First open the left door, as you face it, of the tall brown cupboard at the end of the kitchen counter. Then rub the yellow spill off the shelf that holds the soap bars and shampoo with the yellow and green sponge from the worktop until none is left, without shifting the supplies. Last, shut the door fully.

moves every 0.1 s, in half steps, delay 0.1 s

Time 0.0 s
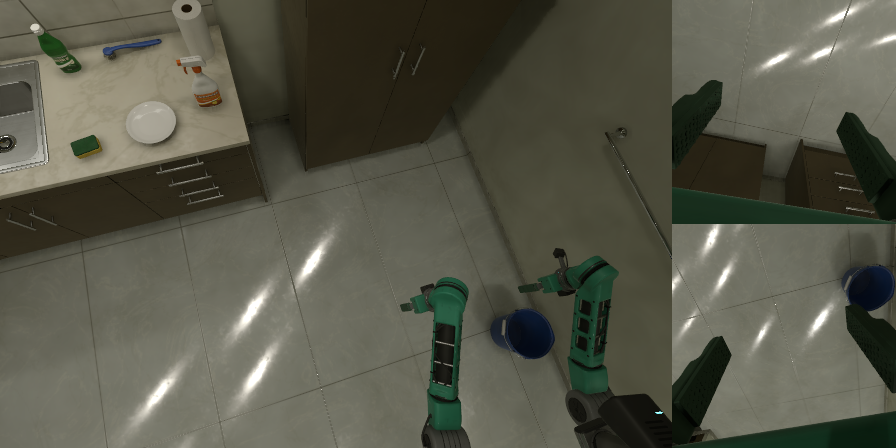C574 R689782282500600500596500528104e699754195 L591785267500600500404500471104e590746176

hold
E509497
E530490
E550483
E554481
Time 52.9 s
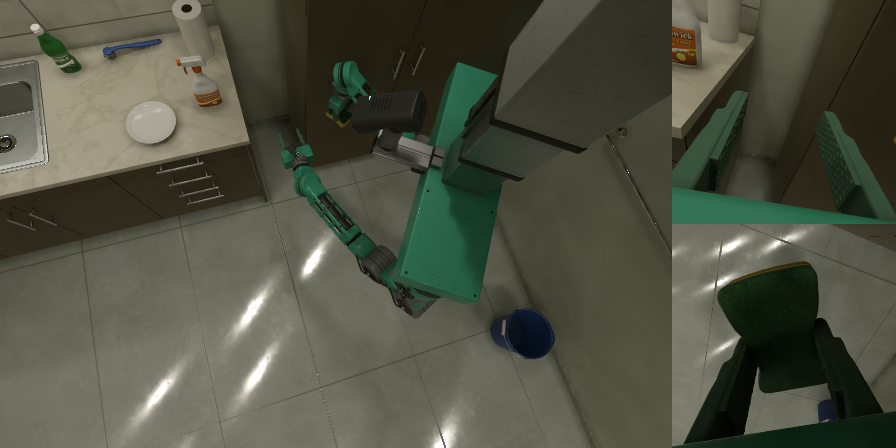C574 R523821452500600500562500579046e596790401 L473808423465515592594500535060e559792295

B514518524
B507509512
B506502506
B513498511
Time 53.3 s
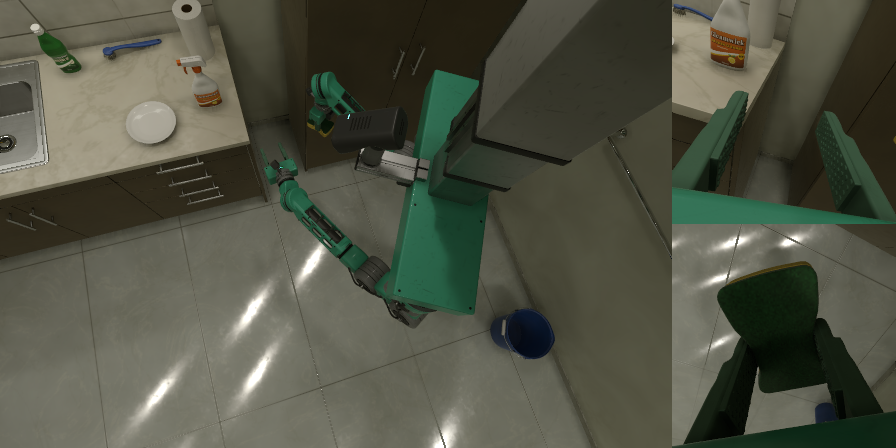C574 R513821445500600500558500582046e587790397 L463808414460515591592500540060e555792290

B526498522
B539500532
B549501540
B557501547
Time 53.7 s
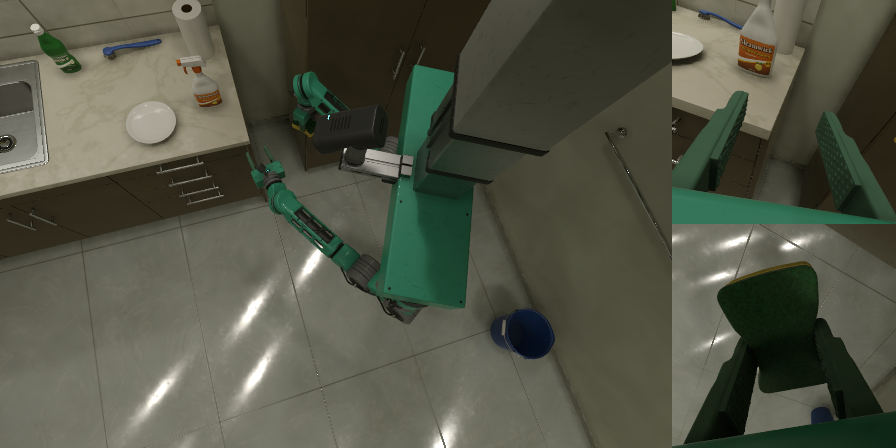C574 R489821442500600500551500586046e567790401 L442808407452515587588500548060e545792292

B562501552
B564501553
B564501553
B560501549
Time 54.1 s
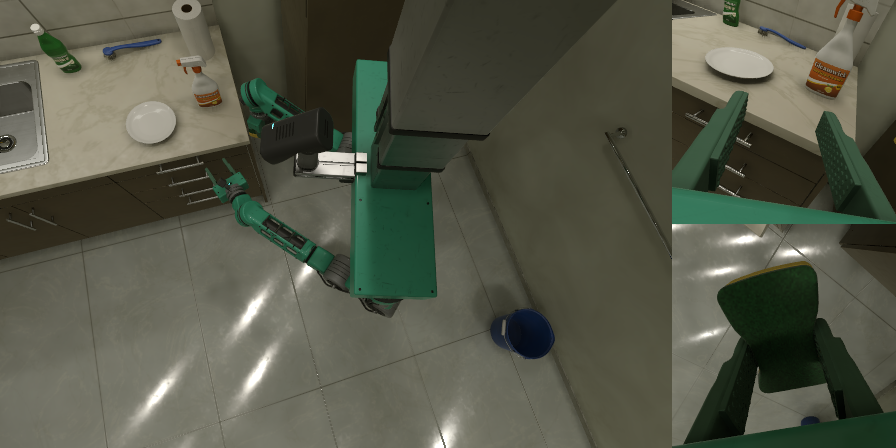C574 R445820431500600500536500593046e530790402 L405807389439515578579500561060e525792291

B554501545
B546500539
B536500530
B524500521
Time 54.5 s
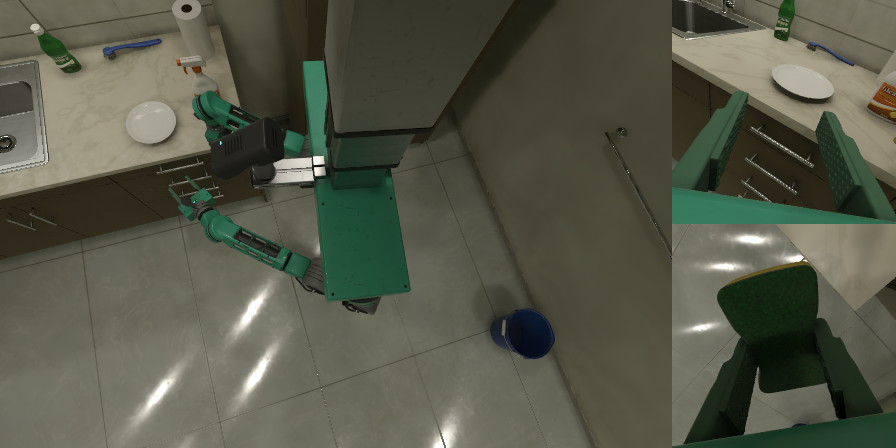C574 R414820418500600500525500597046e501790400 L379808371431515570571500570060e510792289

B511500510
B505497504
B509490505
B518482511
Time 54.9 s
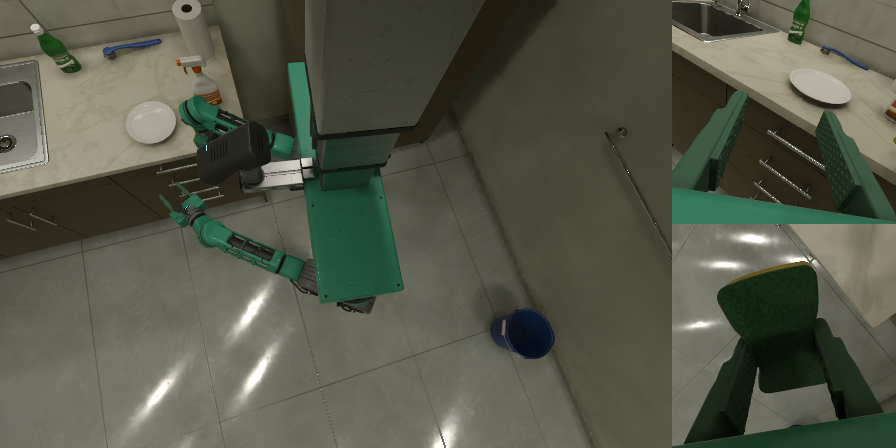C574 R409821416500600500522500597046e495790400 L375808368429516569569500572060e507792289

B527474517
B534467522
B540461526
B544458529
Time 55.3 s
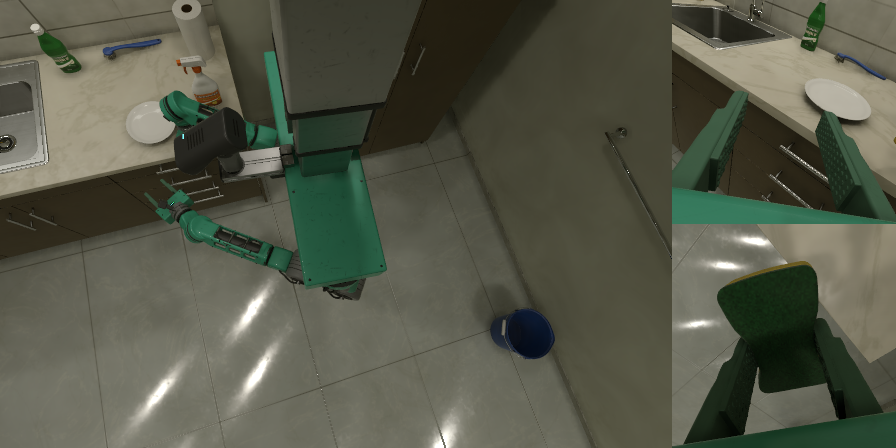C574 R388821420500600500516500599046e476790410 L357808370425515564565500576060e494792300

B547456530
B547455530
B546456529
B544459528
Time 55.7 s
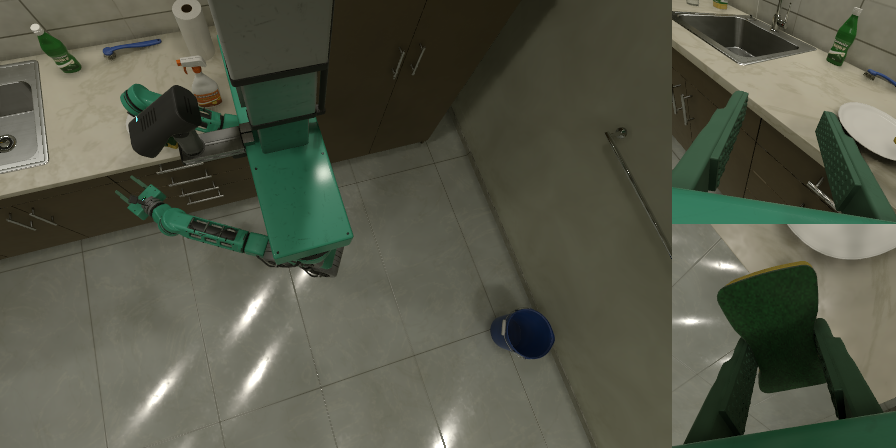C574 R357821424500600500507500600046e446790421 L331808372419515557558500582060e474792313

B539464525
B532469521
B525475516
B517483511
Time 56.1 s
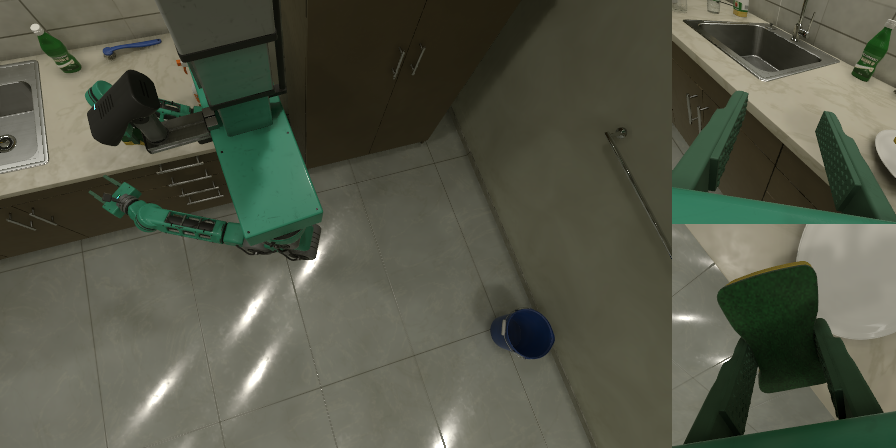C574 R335820424500600500501500600046e424790428 L312808371416515552552500585060e459792322

B509492506
hold
hold
hold
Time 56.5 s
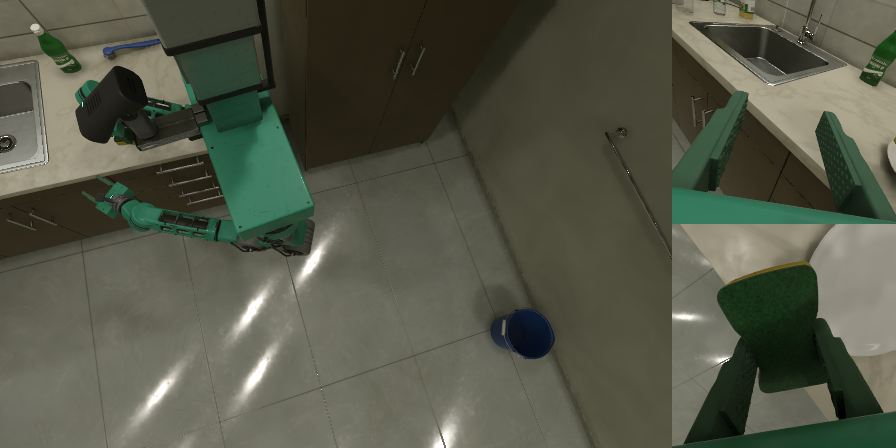C574 R332821424500600500500500600046e421790428 L310808370415515551551500586060e457792323

hold
hold
hold
R497500501
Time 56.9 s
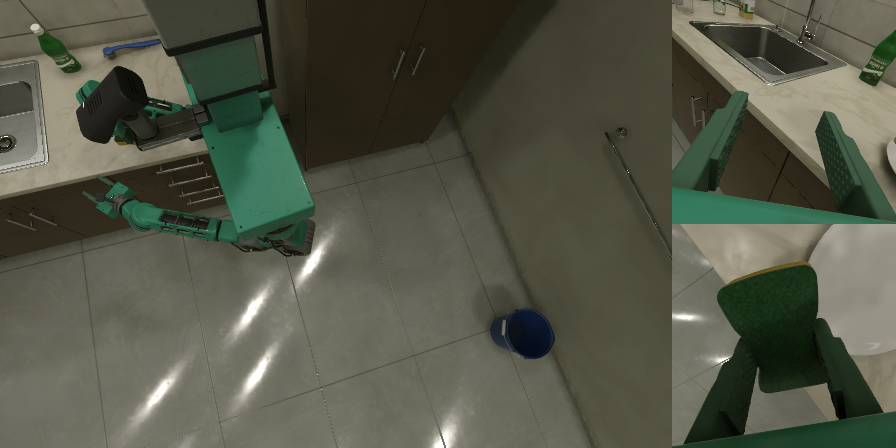C574 R332821424500600500500500600046e421790428 L310808370415515551551500586060e457792323

R483502500500496500500
R463506500500490500500e468490498
R442510500500486500500e450488497
R425512500500482500500e432488496
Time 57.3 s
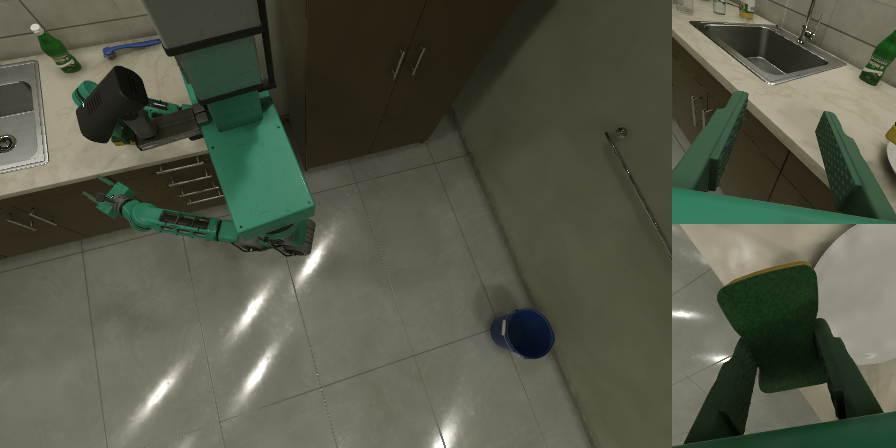C574 R325822424500600500494500600046e415788428 L310808370415515550551500586060e457792323

R409516500499478502500e421488498
R399516500499474502500
R394518500499474502500
R392518500501474503500
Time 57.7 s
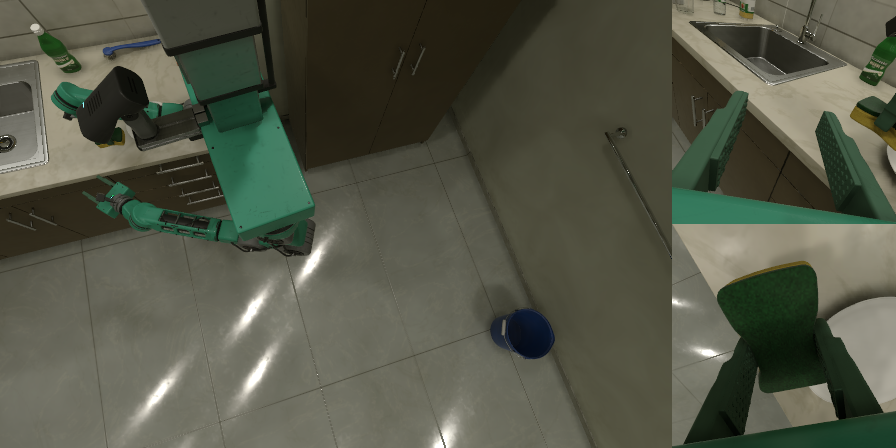C574 R306825424501600500478500598046e398785428 L310808370415515550551500586060e457792323

R392518500501474503500
R397518499499474502500
R408520499499478502500
R422526501499482504500
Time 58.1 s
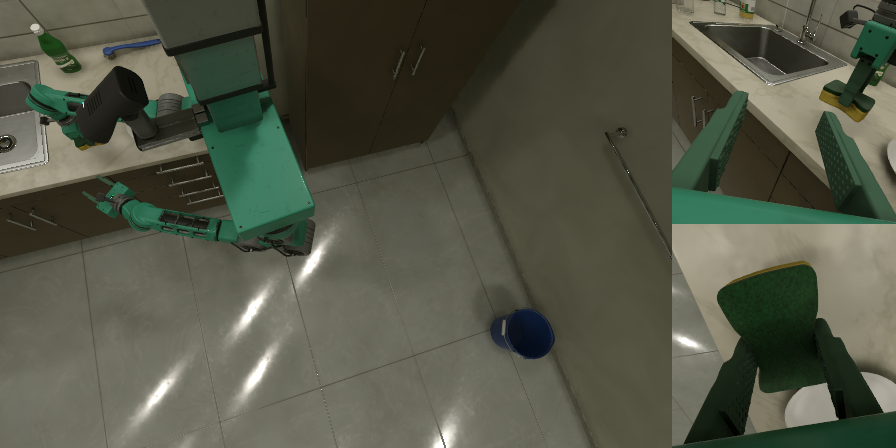C574 R286829424501600500462501592046e379778427 L310808370415515550551500586060e457792323

R446536500500488504500
R468546500501492503500
R486552498
R494550500499498502500
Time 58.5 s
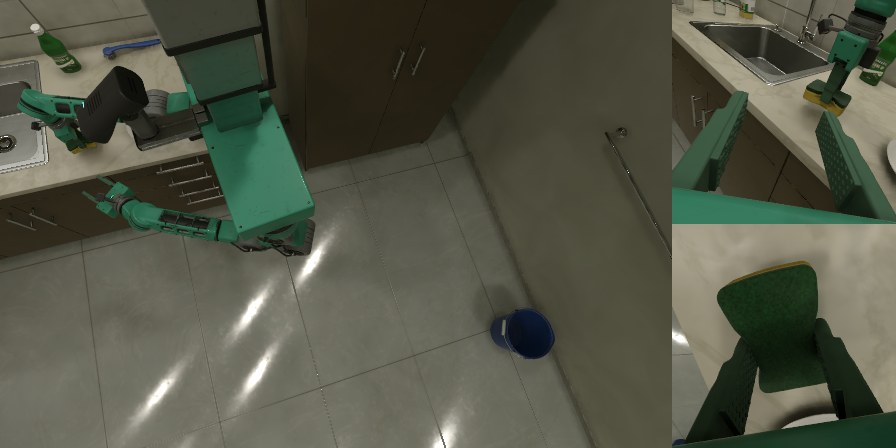C574 R278838424501600500456500590046e373776427 L310808370415515550551500586060e457792323

R500546500
R502538501
R500522500
hold
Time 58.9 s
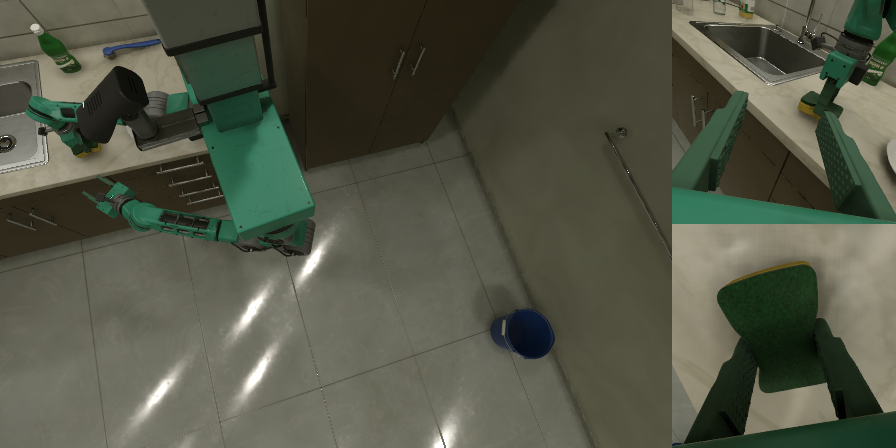C574 R279845424500600500455500590046e373778427 L310808370415515551551500586060e457792323

R498500499
hold
hold
hold
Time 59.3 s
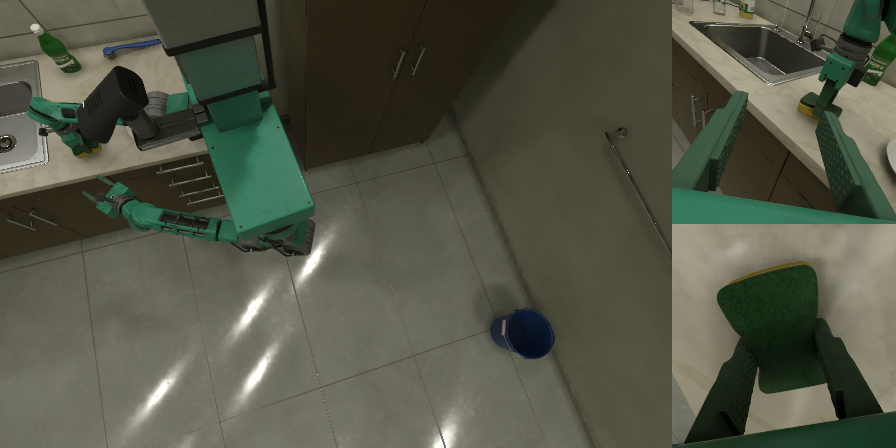C574 R278845424500600500455500590046e373778427 L310808370415515551551500586060e457792323

R500500500500500500539
hold
hold
hold
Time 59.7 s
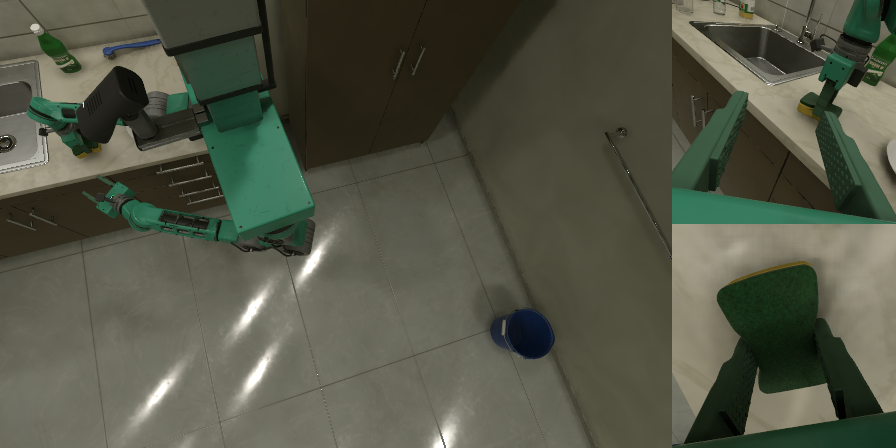C574 R278845424500600500455500590050e373778427 L310808370415515551551500586060e457792323

hold
hold
hold
hold
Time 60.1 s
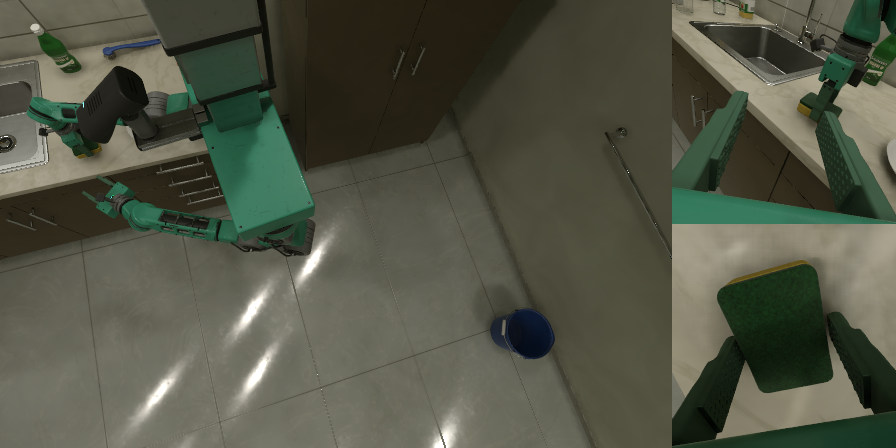C574 R278845424500600500455500590081e373778427 L310808370415515551551500586060e457792323

hold
hold
R500498500
R500484500
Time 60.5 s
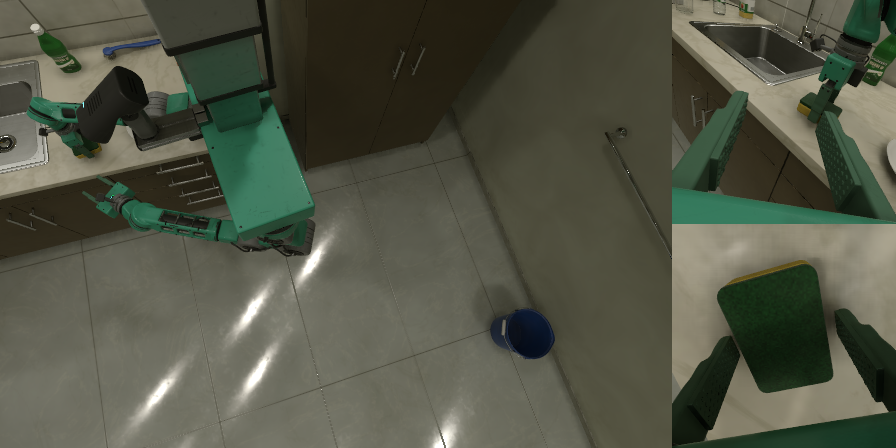C574 R278845424500600500455500590085e373778427 L310808370415515551551500586060e457792323

R500468500
R502448501
R506434502
R514422508
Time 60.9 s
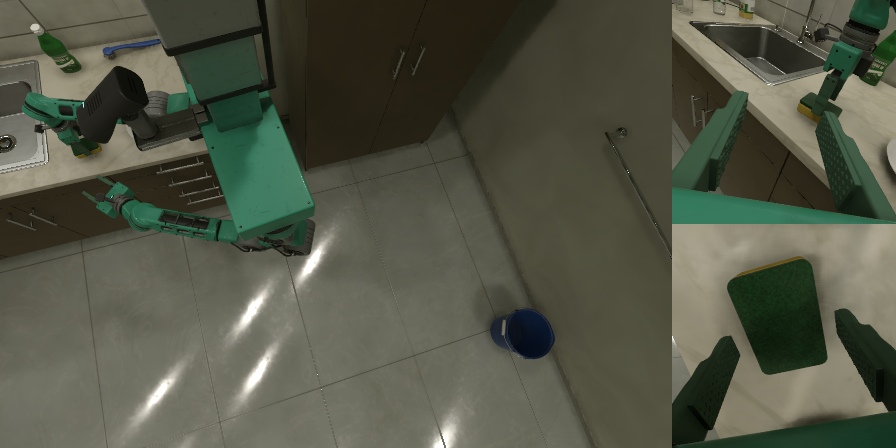C574 R279836424500600500455500590085e374777427 L310808370415515551551500586060e457792323

R525420512
R534428518
R534444518
R528460516
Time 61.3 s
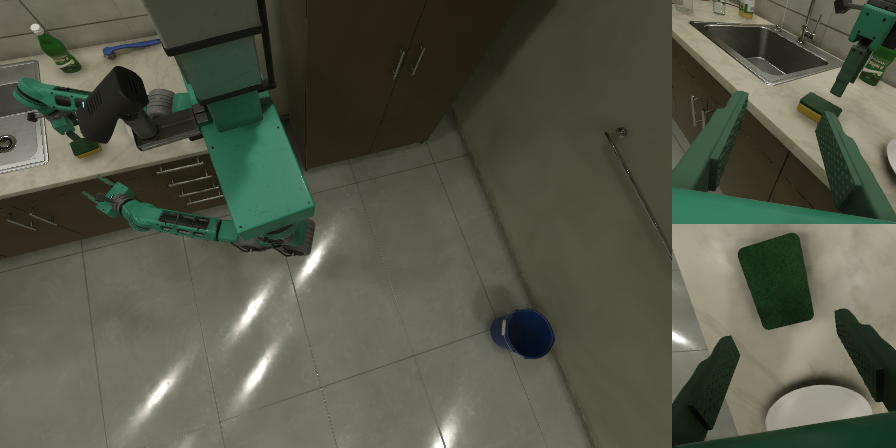C574 R285822427499600500456500590085e378776428 L310808370415515551551500586060e457792323

R522472511
R511484504
R504494501
hold
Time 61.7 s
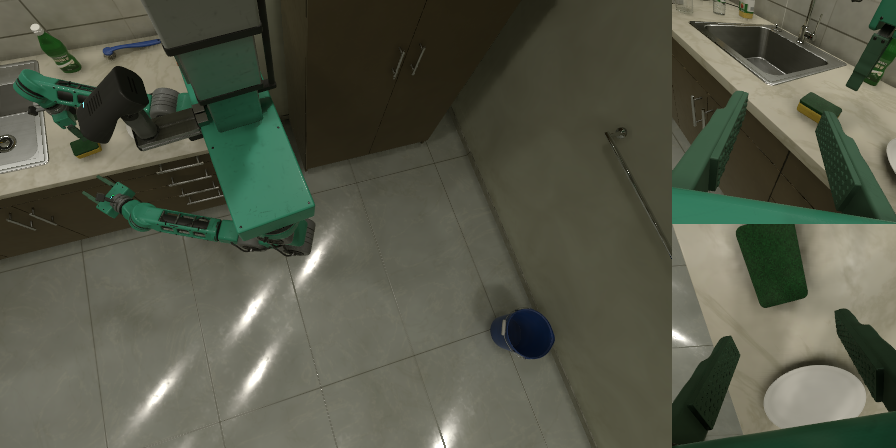C574 R287818429500600500455500590085e380775429 L310808370415515551551500586060e457792323

hold
hold
hold
hold
